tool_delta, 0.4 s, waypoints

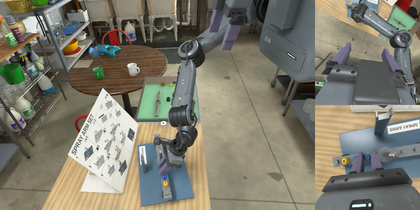R -42 759 509, -50 87 -7, -13 1 99, 24. L 163 233 586, -17 98 11, -13 -13 98, 94. Base. Camera 1687, -5 63 78, 100 8 0

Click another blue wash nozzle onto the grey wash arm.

R540512420 L500500500 B500500500
